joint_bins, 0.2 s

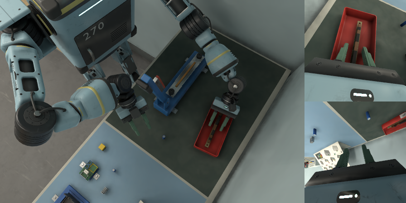R joints 106 27 -125 125 -146 82 124, 446 -145 167, 69 -13 -71, 19 98 0, 40. L joints 62 12 -43 29 -89 58 -83, 625 127 19, 25 -69 -68, -94 -33 0, 42. Torso joints 510. Base. Camera 676 -264 1055, -30 23 -92, 68 73 -4

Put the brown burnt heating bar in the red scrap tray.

128 128 128 129 128 129 128 93 124 137 124 152 124 129 145 97 128 128 128 128
